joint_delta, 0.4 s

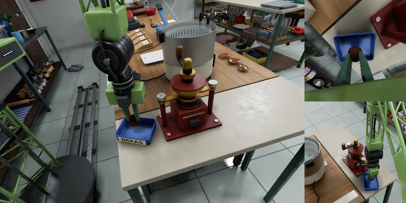R joints 8 57 127 2 -4 87, 670 -81 73, 0 0 -100, 99 -11 0, 21. Torso joints 875. Base. Camera 788 -480 461, -8 78 -62, 99 0 -13

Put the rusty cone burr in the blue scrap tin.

R500506498488496511492 B500500500
